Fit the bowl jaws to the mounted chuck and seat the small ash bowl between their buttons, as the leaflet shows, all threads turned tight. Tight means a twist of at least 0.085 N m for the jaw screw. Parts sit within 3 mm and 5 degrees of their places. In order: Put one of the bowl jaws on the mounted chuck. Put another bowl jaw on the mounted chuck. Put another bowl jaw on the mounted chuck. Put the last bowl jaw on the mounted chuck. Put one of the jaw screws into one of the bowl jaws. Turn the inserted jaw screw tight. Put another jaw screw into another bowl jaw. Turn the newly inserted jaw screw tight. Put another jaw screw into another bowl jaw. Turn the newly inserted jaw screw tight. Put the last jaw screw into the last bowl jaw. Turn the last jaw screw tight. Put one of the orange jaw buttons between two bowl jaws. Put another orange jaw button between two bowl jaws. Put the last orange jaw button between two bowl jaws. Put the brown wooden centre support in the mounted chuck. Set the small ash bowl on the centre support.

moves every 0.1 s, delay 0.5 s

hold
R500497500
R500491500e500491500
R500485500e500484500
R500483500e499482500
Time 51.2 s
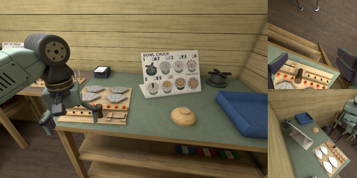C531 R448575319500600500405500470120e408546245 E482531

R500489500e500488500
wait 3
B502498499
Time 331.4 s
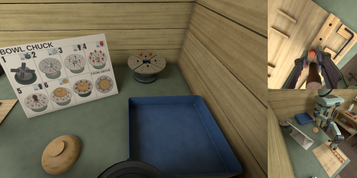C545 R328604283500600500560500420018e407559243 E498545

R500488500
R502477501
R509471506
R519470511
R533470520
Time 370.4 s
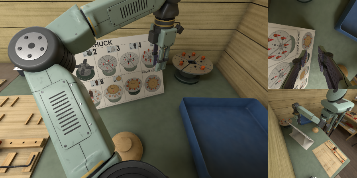C545 R518567357501600501544501410032e445532308 E498545

R436508478e475504445
R436507478499498501500e481499443
R436508478e485502445
R437508479e489505450
R437509479499499500500e494501450
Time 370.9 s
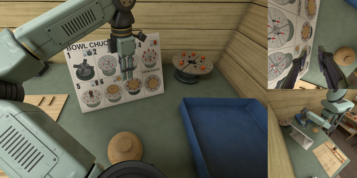C545 R484570345501600501546501411032e422540286 E498545

R437509479500498500500e497502455
R437509478500498501500e500500458
R437509478e502501464
R437509478500499501500e501506470
R437510479e500509476
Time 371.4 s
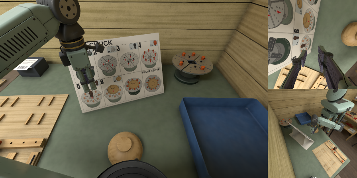C545 R450574333501600500548500412032e412543256 E498545

R439511480500498501500e504498480
R437512479e503499484
R438510479500499501500e500506491
R439511480500499501500
R438513479500498501500
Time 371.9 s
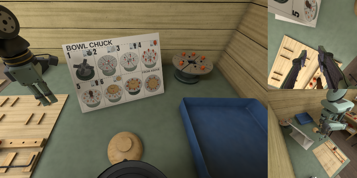C545 R416579321501600500550500413032e412545235 E498545

R438513479
R439513480500499501500
R438514480
R440515481500499501500
R443515482500498501500
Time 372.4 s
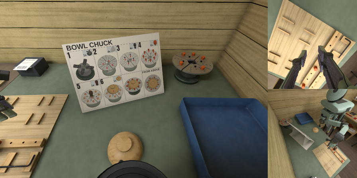C545 R382585310501600500552500415032e412547228 E498545

R451514485
R461513489499499502500
R472512493
R483510497
R491506499
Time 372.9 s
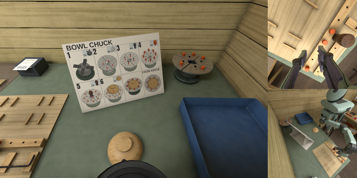C545 R349592298502600500554499416032e409553235 E498545

hold
hold
R500500501
R500501501
R500504500
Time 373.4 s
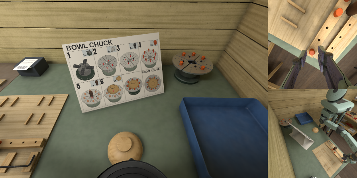C545 R330599291501600500555499417032e408556250 E498545

R500508499501500501493
R500509499
R500508500
R500505501
R500503500500499500484
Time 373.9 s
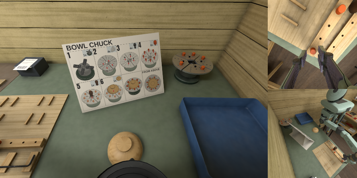C545 R329599291500600500555499417032e407557251 E498545

hold
hold
hold
hold
hold
